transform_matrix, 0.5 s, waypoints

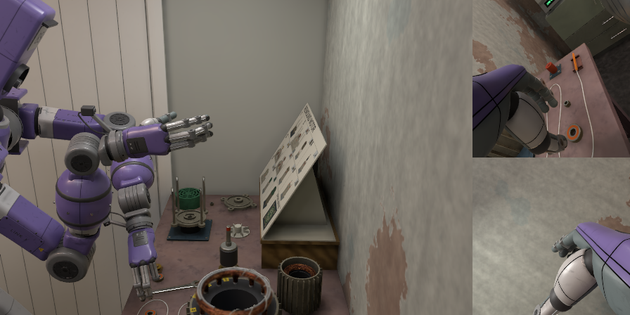R 545 -237 490, 83 53 17, 52 -85 10, 96, tips 15 -12 123, 21 106 124, 4 106 125, -13 107 122. L 429 -228 74, 14 -17 -97, -3 98 -18, 43, tips 15 -18 124, 24 -76 126, 6 -76 125, -10 -40 66. Base. Camera 483 -1164 747, 16 92 -35, 98 -18 0
right matrix: -0.200 0.517 0.832 0.545 -0.010 -0.850 0.526 -0.237 0.980 0.097 0.175 0.490; gripper: 0.096; thumb: 0.015 -0.012 0.123; index: 0.021 0.106 0.124; middle: 0.004 0.106 0.125; ring: -0.013 0.107 0.122
left matrix: -0.989 -0.031 0.142 0.429 -0.055 0.983 -0.173 -0.228 -0.134 -0.179 -0.975 0.074; gripper: 0.043; thumb: 0.015 -0.018 0.124; index: 0.024 -0.076 0.126; middle: 0.006 -0.076 0.125; ring: -0.010 -0.040 0.066
base: 0.000 0.000 0.000

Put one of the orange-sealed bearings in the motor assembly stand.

right matrix: -0.202 0.518 0.831 0.545 -0.009 -0.850 0.527 -0.237 0.979 0.099 0.177 0.489
left matrix: -0.999 -0.042 0.006 0.436 -0.042 0.999 0.000 -0.238 -0.006 0.000 -1.000 0.012; middle: 0.007 -0.076 0.125
